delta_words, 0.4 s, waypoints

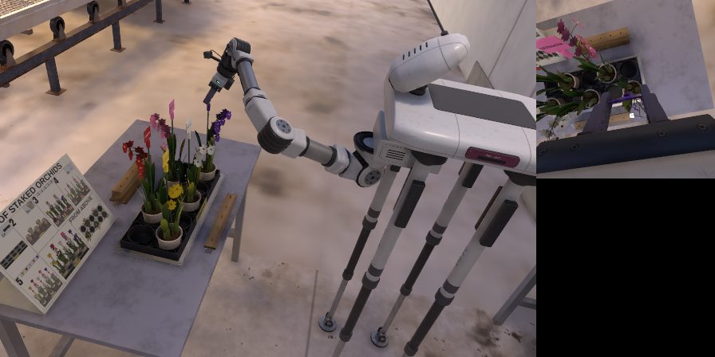R -129 706 1375, -43 90 9, 19 0 98, 43. Base. Camera 1107, 8 61 79, 99 -13 0

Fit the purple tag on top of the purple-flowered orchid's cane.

R right 5 down 4 near 1 tipaway 0 close 6 B500500500
